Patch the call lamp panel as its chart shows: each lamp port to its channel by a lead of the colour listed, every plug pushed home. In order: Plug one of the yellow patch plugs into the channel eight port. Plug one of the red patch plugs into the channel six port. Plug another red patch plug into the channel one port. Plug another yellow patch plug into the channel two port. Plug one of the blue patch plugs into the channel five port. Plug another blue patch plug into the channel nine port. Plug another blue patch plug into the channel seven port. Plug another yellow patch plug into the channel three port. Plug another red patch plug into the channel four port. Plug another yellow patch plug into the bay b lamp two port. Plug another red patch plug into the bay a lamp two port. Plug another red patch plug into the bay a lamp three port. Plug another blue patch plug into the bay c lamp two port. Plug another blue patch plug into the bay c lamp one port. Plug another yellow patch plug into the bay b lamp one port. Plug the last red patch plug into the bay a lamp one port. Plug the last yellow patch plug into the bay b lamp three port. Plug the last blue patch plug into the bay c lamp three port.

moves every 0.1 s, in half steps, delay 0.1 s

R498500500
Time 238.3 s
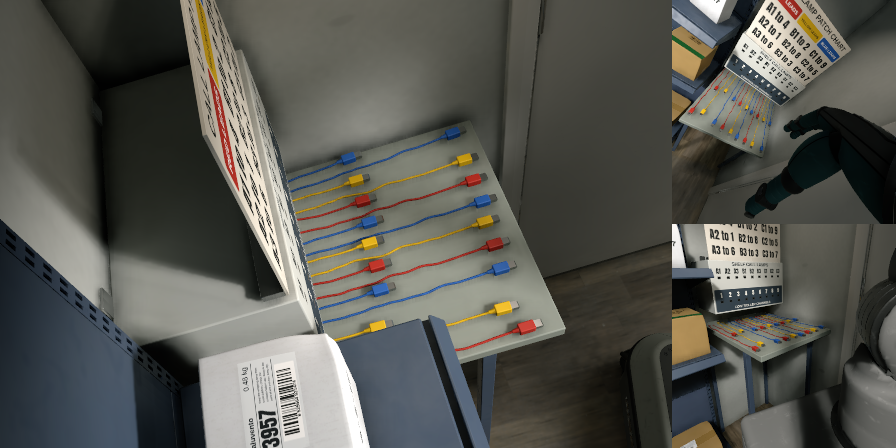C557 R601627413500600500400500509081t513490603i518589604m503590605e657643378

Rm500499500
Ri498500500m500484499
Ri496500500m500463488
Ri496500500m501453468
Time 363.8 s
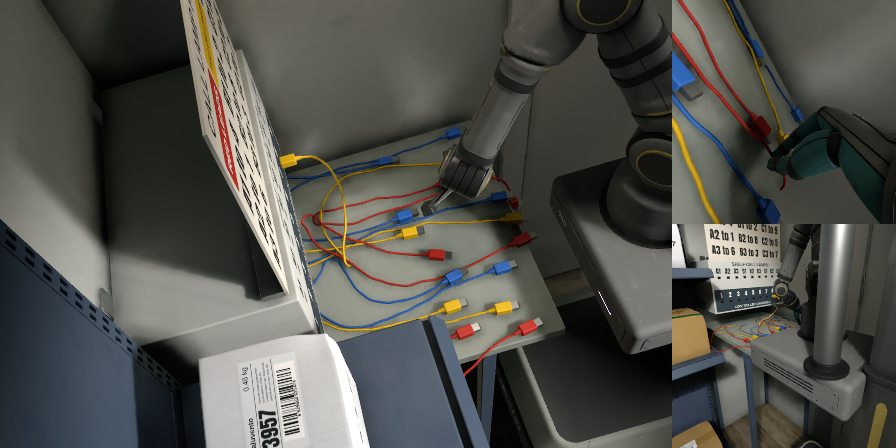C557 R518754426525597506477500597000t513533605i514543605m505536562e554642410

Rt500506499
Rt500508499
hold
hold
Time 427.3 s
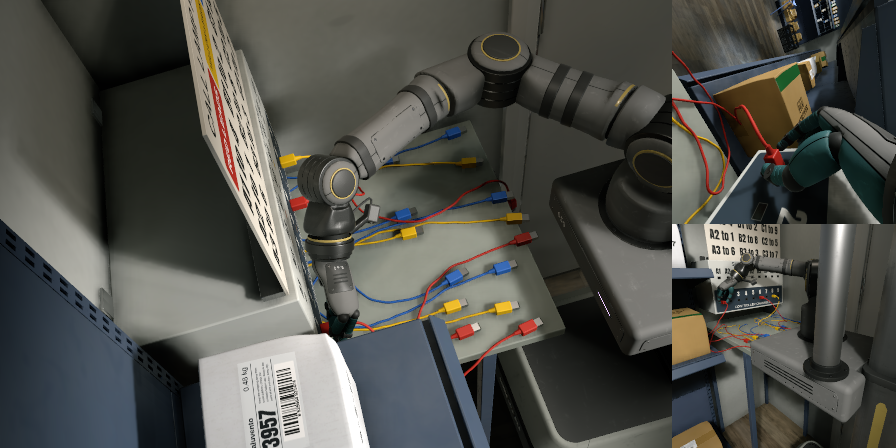C557 R464724349464592483531494405014t515521604i513558605m506537557e530692430

R549454515504506494500t500501501
R557454520509516483500t500501500
R558464526514526473500
R554478531520540463500
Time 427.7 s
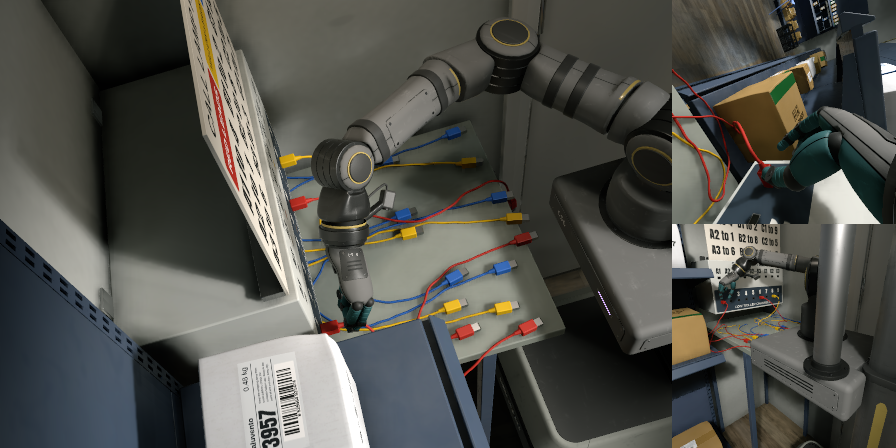C557 R471718351466593485528495404015t513520605i513559606m505537562e534688434

R546492533525550454500
R542500535527558452500
R541506537529562452500e520440493
R539508538531564454500e519444491
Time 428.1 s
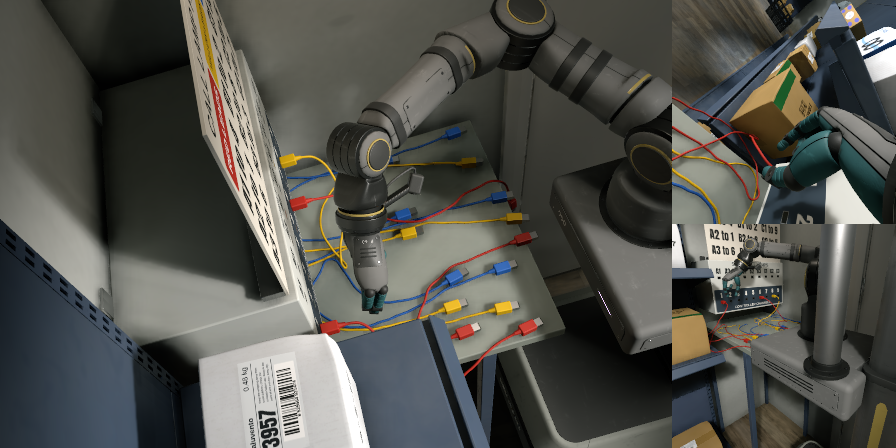C557 R480716356485599502504503400014t513521604i513559606m505537562e538679436

R539508540531566458500
R539508540532568462500
R539508540532570466500
R535510542534572470500
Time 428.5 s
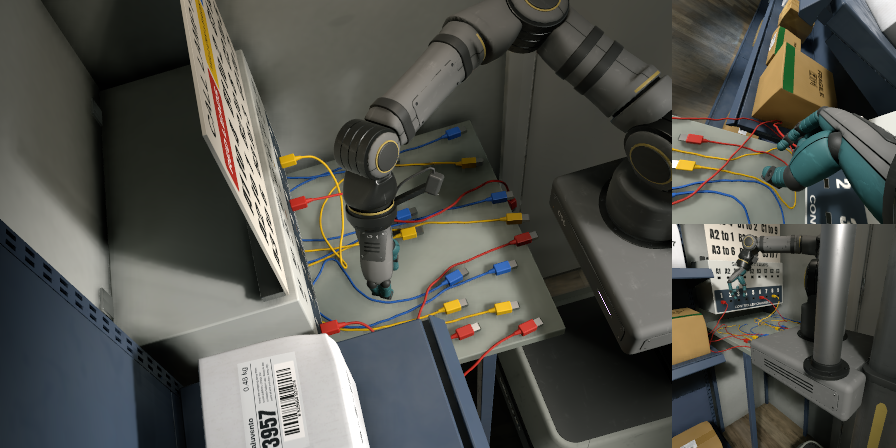C557 R487717363513597519473522406014t513521604i513559606m505537562e541670434

R531512542534574472500
R523516545534576476500e521452477
R515518549535576480500
R505522552535576484500
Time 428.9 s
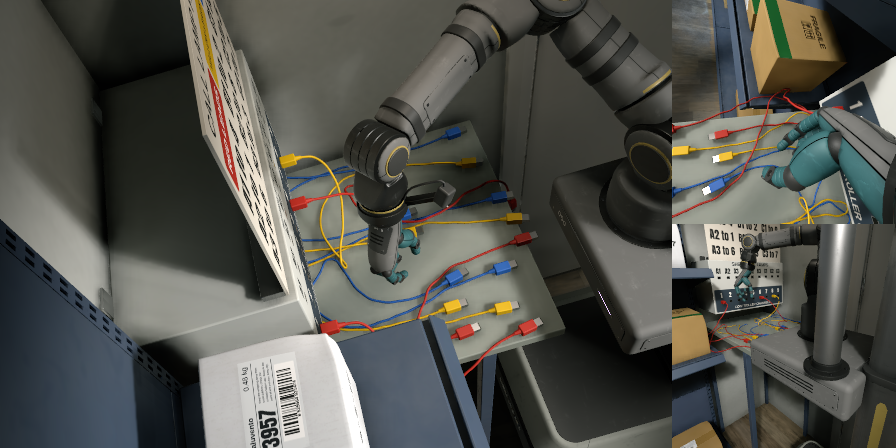C557 R493719370537589526444543429014t513521604i513559606m505537562e545660431

R498522554535576488500
R490524557536576492500
R486526559538576496500e500476468
R484526559538576500500e496482468
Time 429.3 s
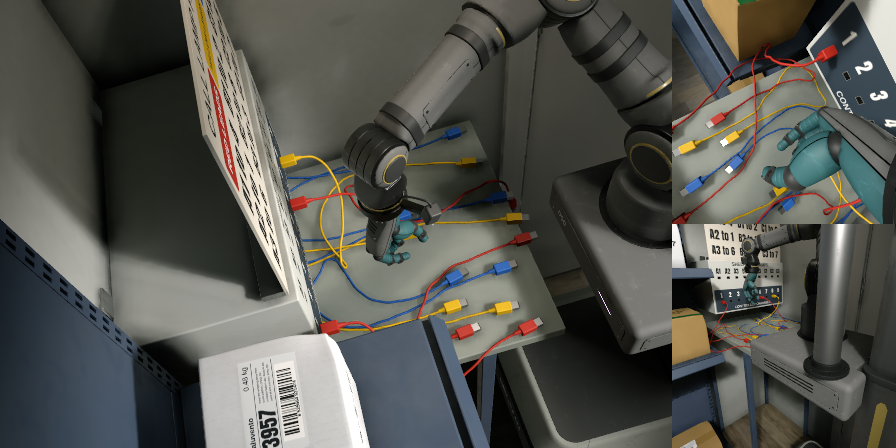C557 R494722378555581523427559466014t513521604i513559606m505537562e547655427

R484526559538576504500e496484470
R486526559539574508500e496486468
R486526559539574512500e494486470
R486524561541572515500e494490470
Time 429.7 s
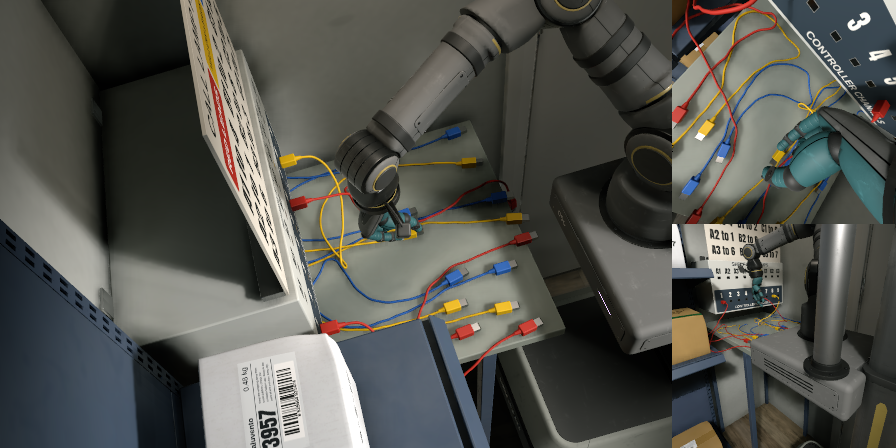C557 R492726387562577514422561510014t513521604i513559606m505537562e546652422

R488524559541572519500e492492472
R488526557542570523500
R490526555542570525500
R489530549542568529500
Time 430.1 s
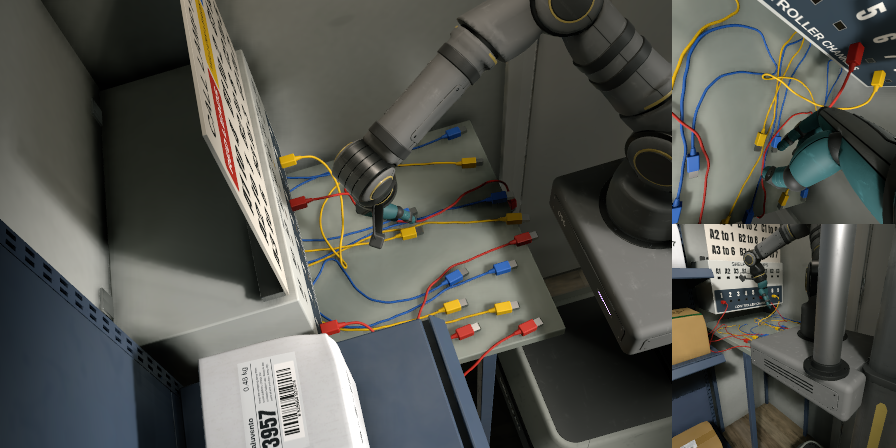C557 R490731396559580507430548553014t513521604i513559606m505537562e545651417

R489534543542566533500
R490544531542562535500
R489554521540556535500
R489564511534546530500e454538477
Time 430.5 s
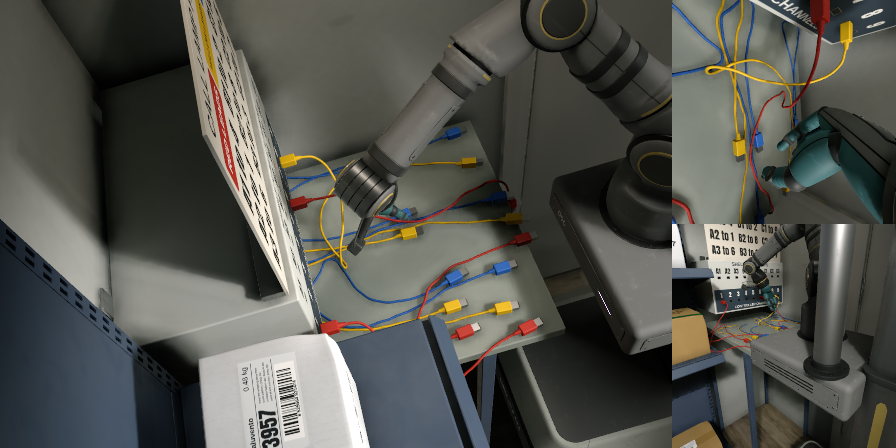C557 R488736403548587506449522583014t513521604i513559606m505537562e542651413

R488568503526534524500e455544483
R490560501517522517500
R492548499
R496528498
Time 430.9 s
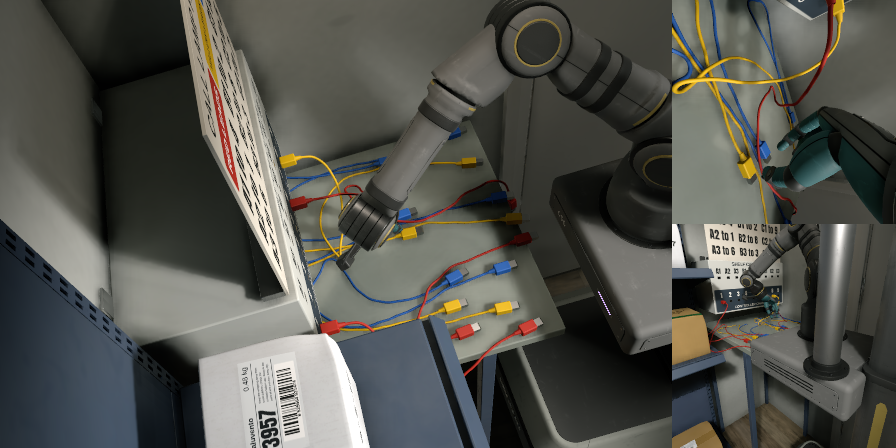C557 R486746404537592511467502594014t513521604i513559606m505537562e535657409

hold
hold
hold
hold
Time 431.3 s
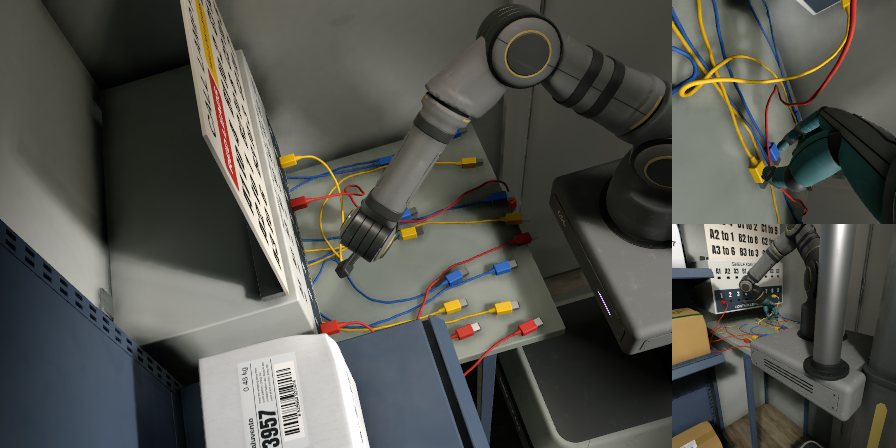C557 R485750404536593512469500595014t513521604i513559606m505537562e533660408

R502506502
R506514504
R510526505500502500500
R512534505
R514538505
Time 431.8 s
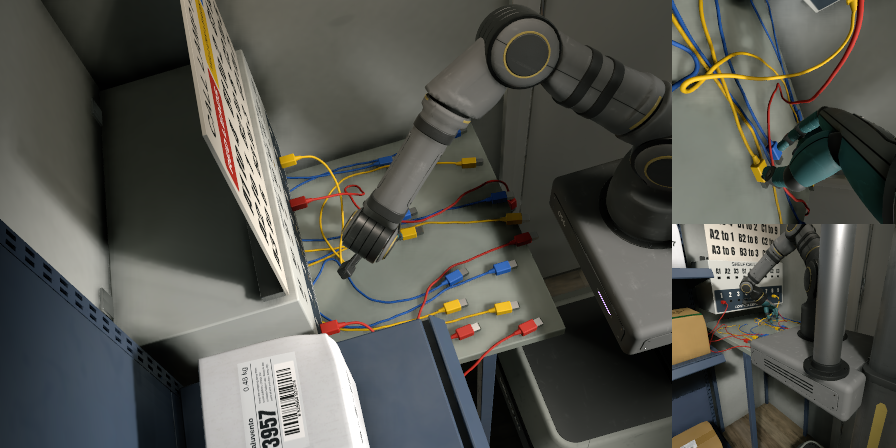C557 R486752404536593512469500595014t513521604i513559606m505537562e533660409

R514538505t500502500i500496500
R512532503t500504500i500494500
R510524503t500504500i500494500
Rt499504500i500493500
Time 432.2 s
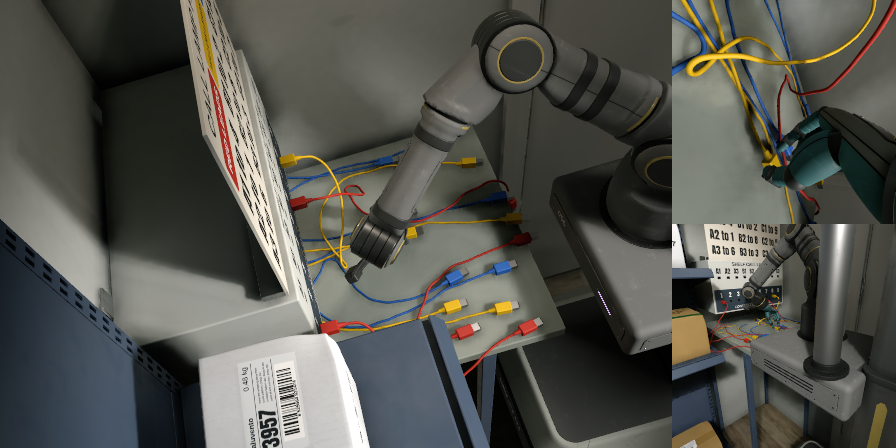C557 R488758405536593512470500595011t513522604i513556606m505537562e531662409

Rt500504500i501493500
Rt500504500i501493499
Rt500502499
Rt501508498i502488496m500500499
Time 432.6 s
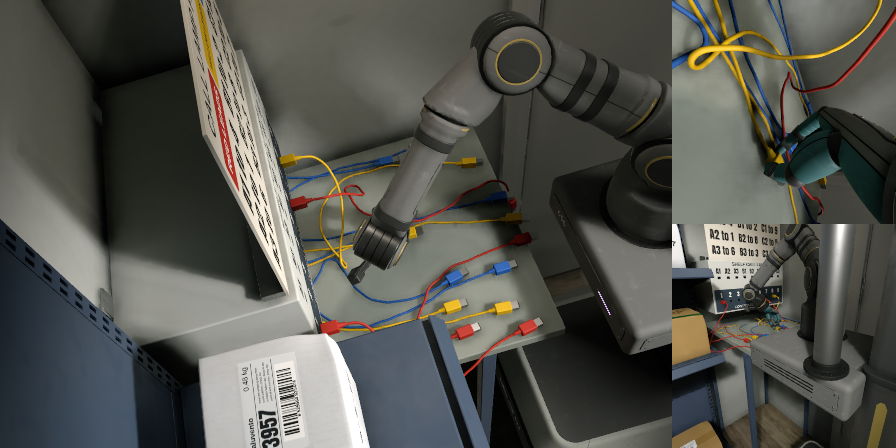C557 R489759405535593512470499595006t513525605i513551607m505537562e531663409

Rt501514496i503483494m500500497
Rt501515496i503482494
Rm500500497
Rm500500497
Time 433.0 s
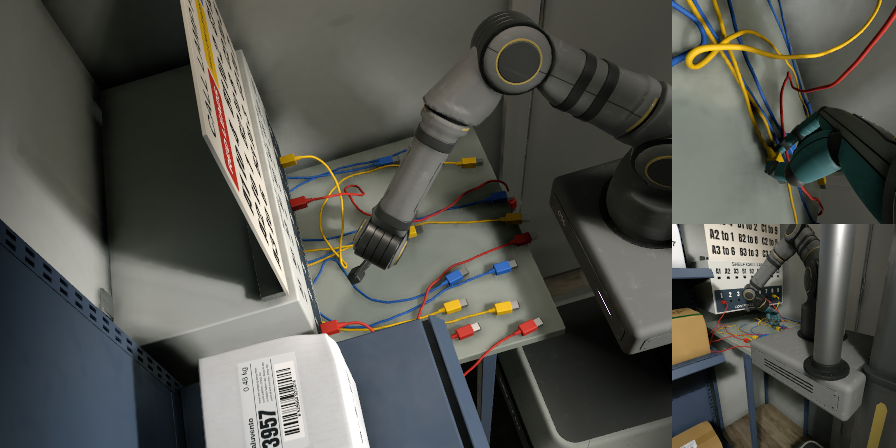C557 R489759406535593512470499595004t513527604i514551606m505537560e531663409

R502498498i502481493
R502488498m500500497
R506474498494494494500
R508460497489488491500e523474517
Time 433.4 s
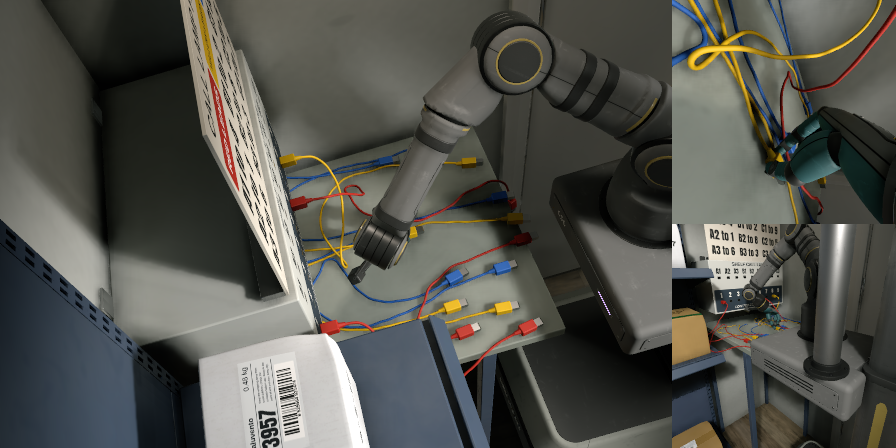C557 R489758405536593512470499595004t512527605i513550606m505537557e531662409

R514452497483478483500t501515495m500500498
R520450495474466476500
R526452492468454470500
R529454490462446466500t502516495m500501498
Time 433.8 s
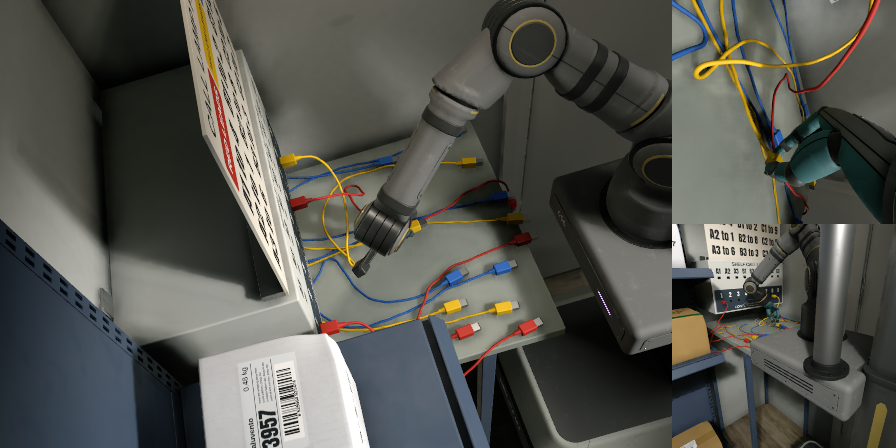C557 R491752404541591509461509592004t512526605i513549606m505537554e536657412

R531456488460440467500e553466539
R533458486460436469500e553470541
R533458484460434471500
R533458484460432475500
